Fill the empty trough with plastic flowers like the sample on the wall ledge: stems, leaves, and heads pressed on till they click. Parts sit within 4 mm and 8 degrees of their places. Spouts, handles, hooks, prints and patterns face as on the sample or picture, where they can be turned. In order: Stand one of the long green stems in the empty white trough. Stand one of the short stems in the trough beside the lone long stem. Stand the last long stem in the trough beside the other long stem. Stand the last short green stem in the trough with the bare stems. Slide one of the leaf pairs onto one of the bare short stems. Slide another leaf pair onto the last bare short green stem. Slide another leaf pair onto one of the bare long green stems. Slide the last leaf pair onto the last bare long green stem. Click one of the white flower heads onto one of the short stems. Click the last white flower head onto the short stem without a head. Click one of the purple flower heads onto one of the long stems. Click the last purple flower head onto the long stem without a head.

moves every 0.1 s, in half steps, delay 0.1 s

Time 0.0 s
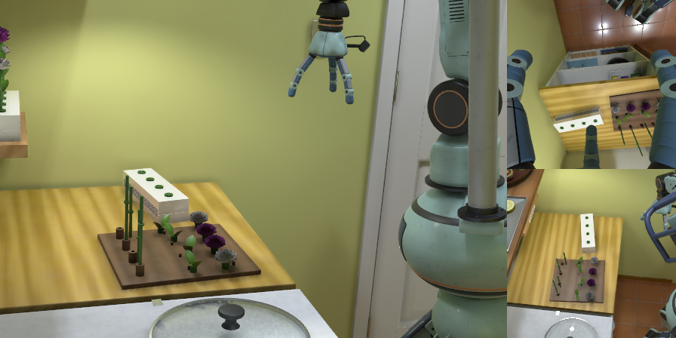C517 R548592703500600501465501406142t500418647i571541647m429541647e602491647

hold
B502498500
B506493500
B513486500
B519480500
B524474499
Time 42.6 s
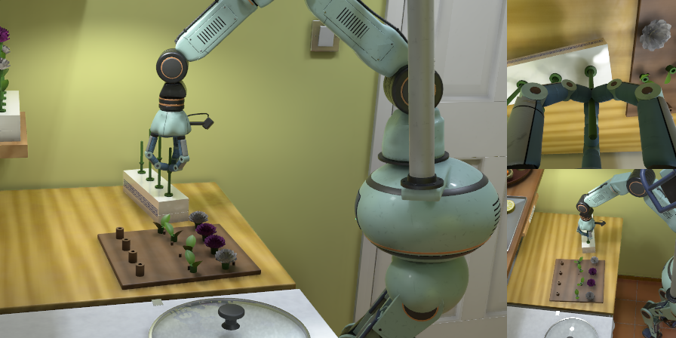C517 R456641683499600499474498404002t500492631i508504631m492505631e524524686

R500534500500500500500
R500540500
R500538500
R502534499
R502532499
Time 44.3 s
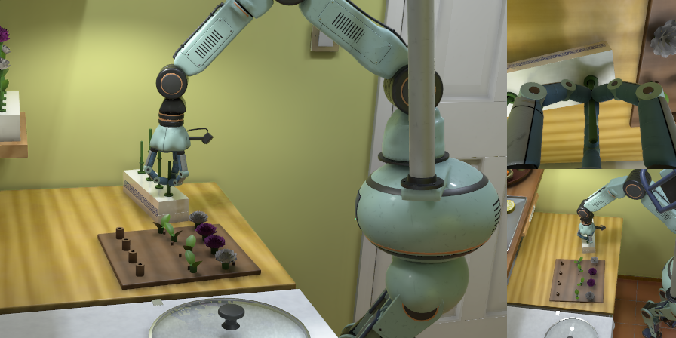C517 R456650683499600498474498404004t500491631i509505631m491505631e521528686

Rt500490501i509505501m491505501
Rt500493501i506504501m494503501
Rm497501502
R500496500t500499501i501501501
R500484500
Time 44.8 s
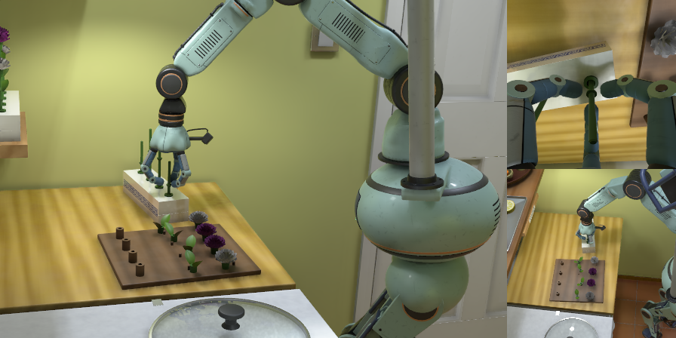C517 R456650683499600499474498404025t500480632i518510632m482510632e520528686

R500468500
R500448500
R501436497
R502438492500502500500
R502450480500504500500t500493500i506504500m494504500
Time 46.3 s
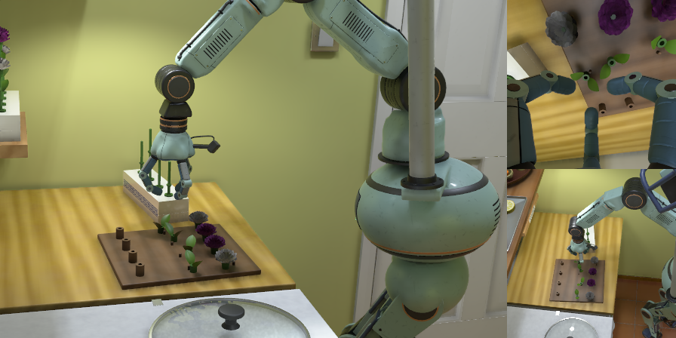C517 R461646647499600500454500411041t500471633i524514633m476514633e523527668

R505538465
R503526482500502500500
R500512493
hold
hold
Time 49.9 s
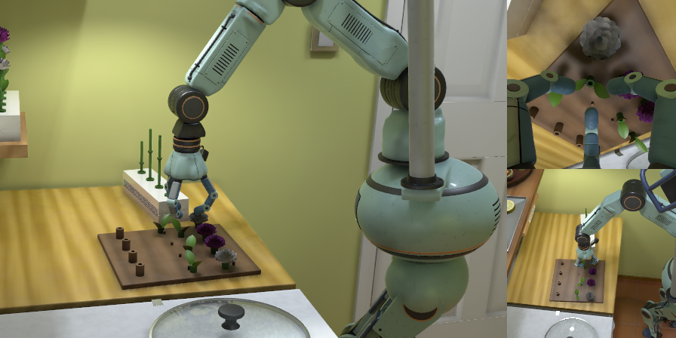C517 R468655649499600500561500421041t500471633i524514633m476514633e523528668

R494500501500530500500
R491500500500534500500
R491500500500536500500
R492500502500536500500
R492500502500534500500
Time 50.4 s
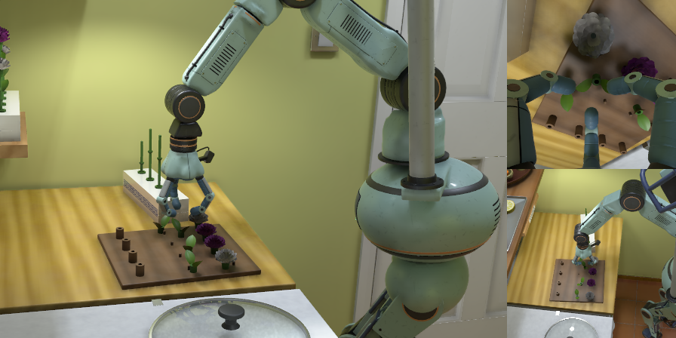C517 R466655649499600500535500406041t500471633i524514633m476514633e522529669

R491500500500534500500
R491500500500536500500
R492500502500536500500
R494500501500534500500
R494500501500534500500
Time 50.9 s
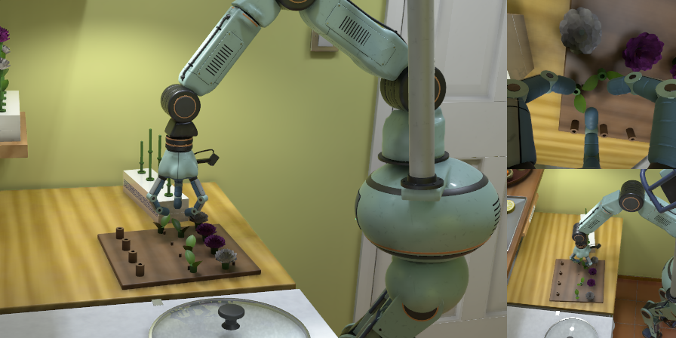C517 R464655650499600500502500400041t500471633i524514633m476514633e521530669

R491500500500534500500
R491500500500534500500
R492502502500536500500
R492502502500536500500
R492500502500534500500
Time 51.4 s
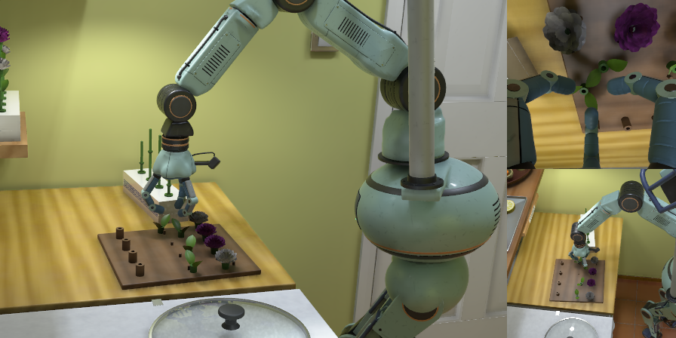C517 R462655650499600500469500405041t500471633i524514633m476514633e520531669

R492500502500534500500
R492500502500536500500
R491500500500534500500
R491500500500534500500
R492500502500534500500
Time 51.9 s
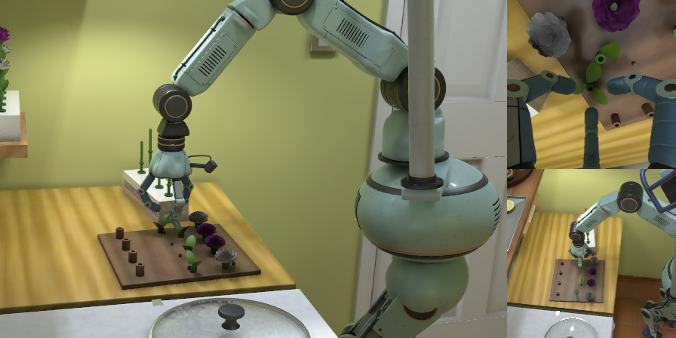C517 R459655650500600500439500421041t500471633i524514633m476514633e519532669

R492500502500532500500
R494500501500528500500
R496500500500520500500
R497500499500512500500
R500500500500506500500
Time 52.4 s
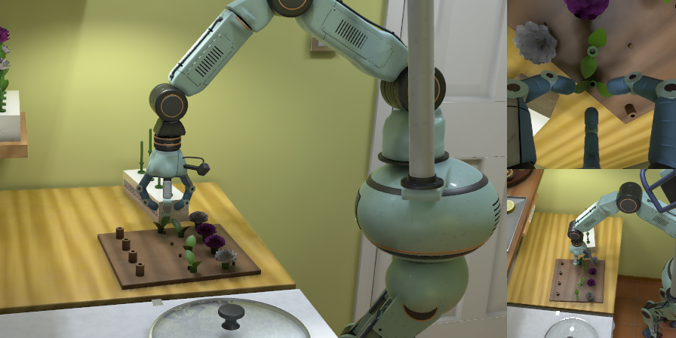C517 R457655651500600500419500441041t500471633i524514633m476514633e518534669

R500500500
hold
hold
R500514500
R500528500
R498534501
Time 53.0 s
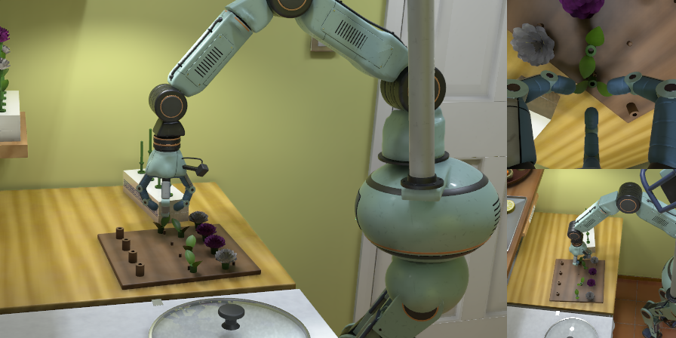C517 R457656651500600500418500443041t500471633i524514633m476514633e518534669

R498532501501502502500
R498526501501504502500
R496520500500504500500t500507500i496497500m505497500
R493516500500506500500
R489516501500510500500i496497500m505497500
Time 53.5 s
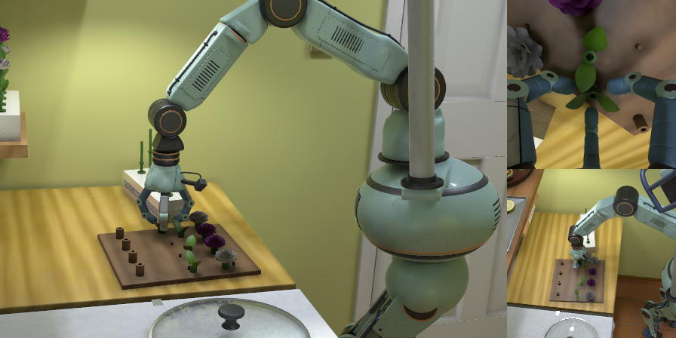C517 R457664651500600500417500445038t500473633i524514633m476514633e515540668

R489516501498510501500t500503500i495497500m505497500
R492514502498506501500t500502500i495498500m505497500
R496508500500504500500t500503500i495497500m505497500
Rt500503500i495497500m505497500
Rt500504500i495497500m505497500
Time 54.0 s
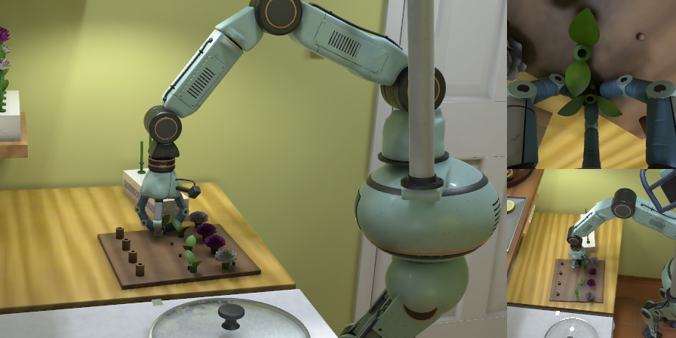C517 R454668651499600500413499451022t500480633i516510633m484509633e513543668

Rt500504500i495497500m505497500
Rt500504500i495497500m505497500
Rt500505500i495497500m505497500
Rt500501498i497498497m503498497
R501498502t500503496i494497494m506497494
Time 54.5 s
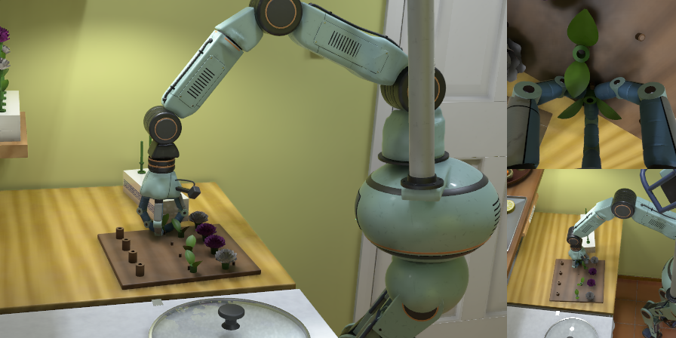C517 R454668651499600500413500451010t500485634i511506634m490506634e513543668

R501490502t500506495i492495492m508495492
R498476501500498500500
R499456505500494500500i493496495m507496495
R500442512500488500500t500505497i494496496
R501434522500480500500
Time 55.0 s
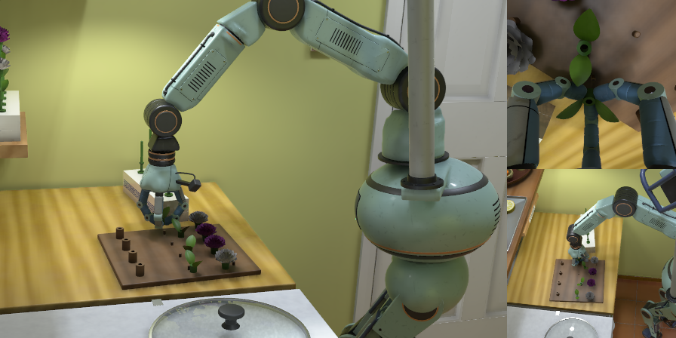C517 R454662652499600500414499449008t500485632i509506631m491505631e515540669

R502432531500472500500
R502438536500466500500
R502448536502464499500
R502456536502466499500
R499460535500466500500
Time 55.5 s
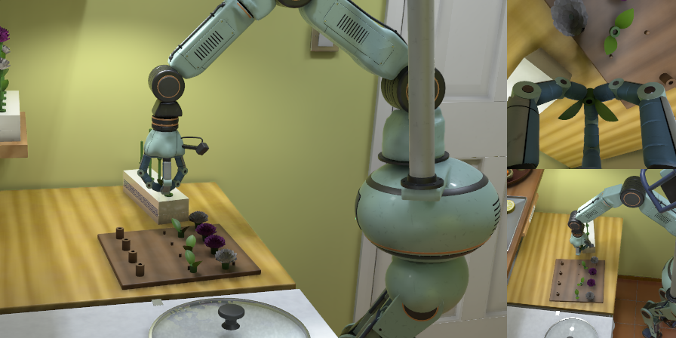C517 R455645660499600500431499428007t500485631i509505631m492505631e521528675

R502462536499466498500
R502466536501466497500
R502470536502466499500
R500470537500466500500
R502472536500466500500
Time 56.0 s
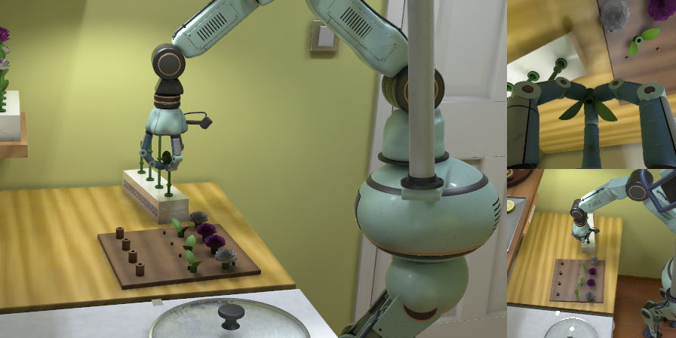C517 R455635670500600500458500409007t500485631i509505631m492505631e525522680

R501476534500468500500
R500480532502470499500
R501486530502472499500i494495496m505496496
R501494527500476500500
R501500522500480500500
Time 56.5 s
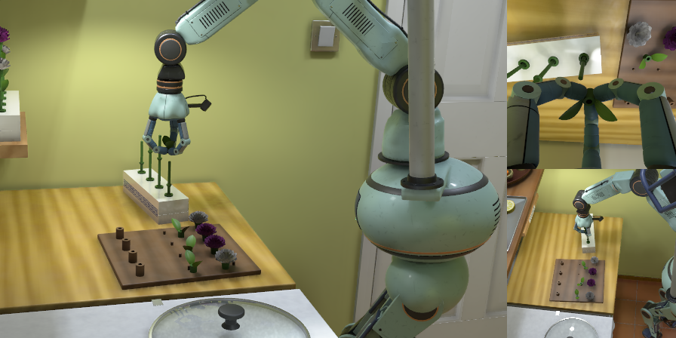C517 R456629679500600501487501401007t500485631i509505631m492505631e528519684

R500502512500488500500
hold
hold
hold
R502512499499496505500
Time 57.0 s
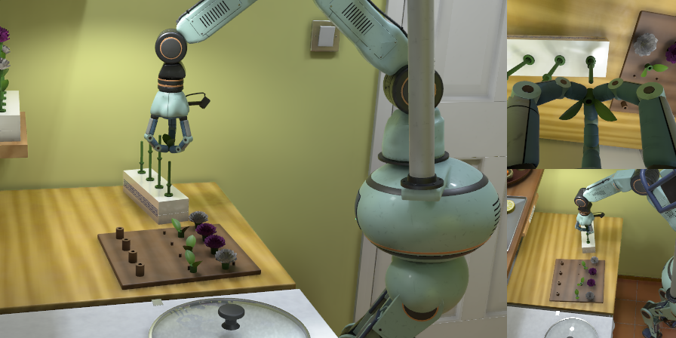C517 R456629682500600500497500400007t500485631i509505631m491504631e528519686

R503524498495490512500
R503526498497492511500
R502524499500496507500
R502524499499498503500
R500522500
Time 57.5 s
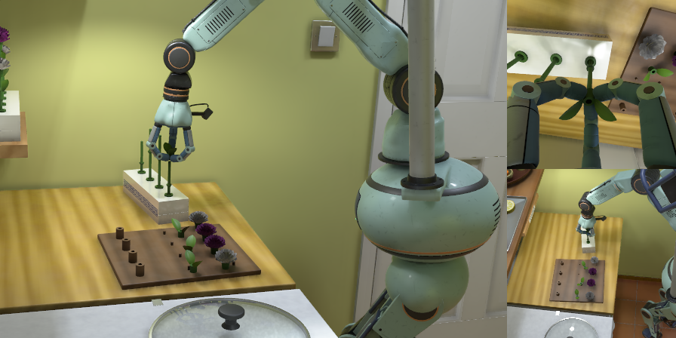C517 R456635682492600498502498400007t500485631i509505631m491504631e529518686

R500524500
R500532500
R500538500501500497500i496495498m505496498
R498538501503500494500
R497530499502500492500t500504499i494499497m506497497
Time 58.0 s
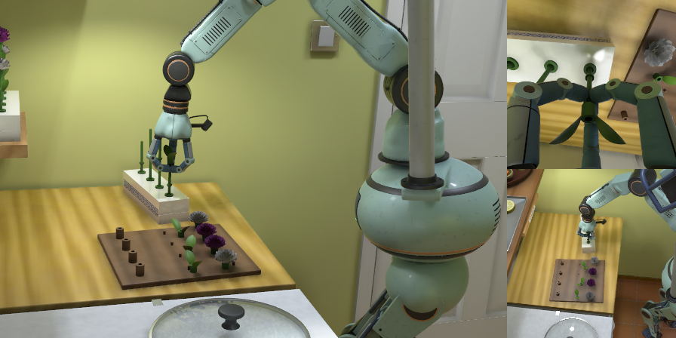C517 R456642682494600498502499400003t500487630i508502630m493503630e526522686

R500534500502500492500
R500532500503500494500m506497496
R502528499t500503500
R502524499
R500522500
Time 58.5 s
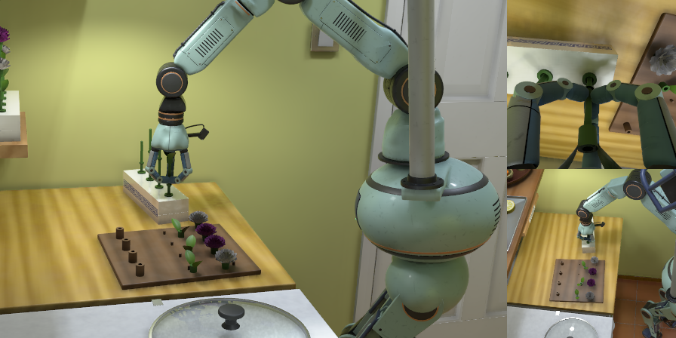C517 R456649682499600501502501400002t500487631i506504630m494504630e521528685

R500520500
R500520500i495496496m506496495
R500520500499500498500t500503499i495496497m505496497
hold
hold
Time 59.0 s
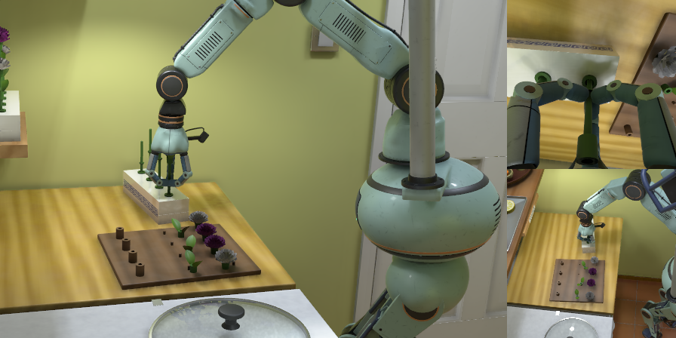C517 R456650682499600500502500400002t500488630i506505629m494504630e520529685

R500524500t500505498i494496496m507496495
R500528500t500508496i489493492m511493491
R502530499t500509496m512493491
R502534499
hold
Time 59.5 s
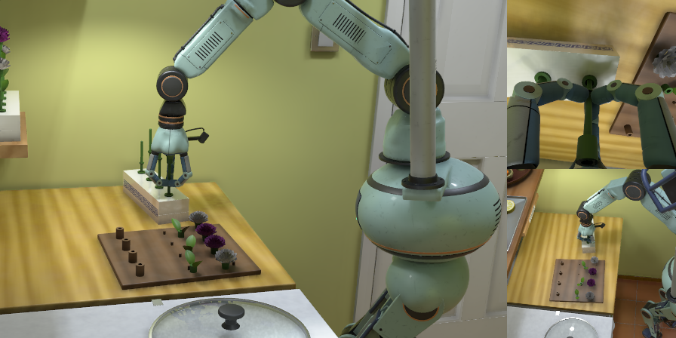C517 R456651682498600500502500400002t500488629i507505629m494504629e520529685

hold
R502520499
R502508499t500506497i491494494m509494494
R500502500t500502499i497498498m503498498
R501498502t500499500i501501500m499501500
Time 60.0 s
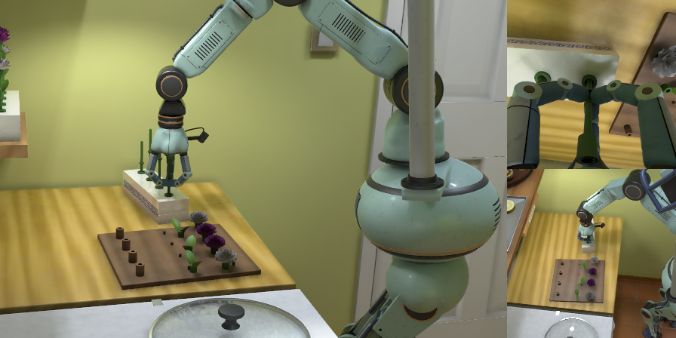C517 R456650682499600500503500400002t500488630i506504629m494504630e520529685

R501488502t500497500i503502500m497502500
R500476500t500495500i505503500m495503500
R500466500t500493501i508504501m491505501
R500464500t500496502i507503502m492504502
R500464500i506502502
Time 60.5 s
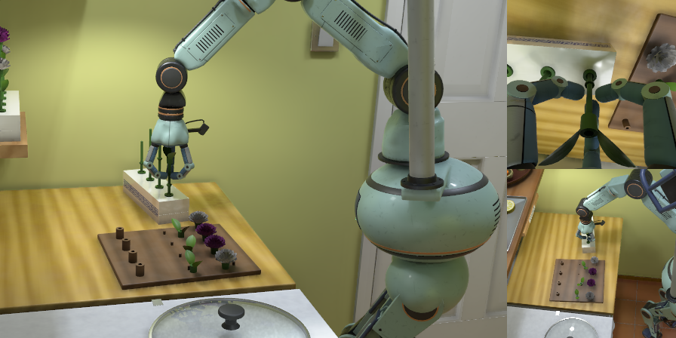C517 R456645682499600500502500400017t500481630i512508630m487508630e522526686

R500464500t500500502i503501502
R500468500m499501501
R500472500i501501501m499500501
R500486500
R500496500
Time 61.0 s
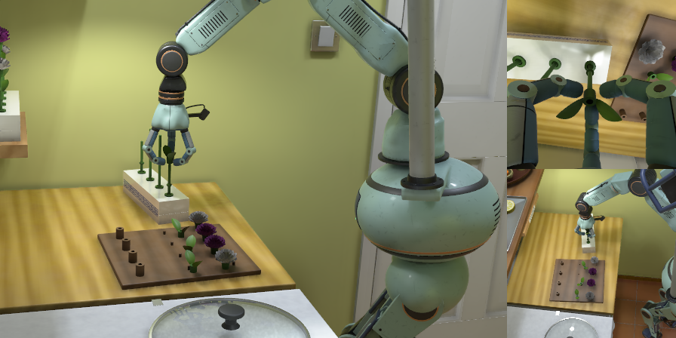C517 R456636682499600500502500400023t500480633i517510632m483510632e526522686

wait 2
Rt500505500i496497500m504498500
hold
Rt500505500i496497500m504498500
Rt500499500i496498500m504498500
Ri496498500m504498500
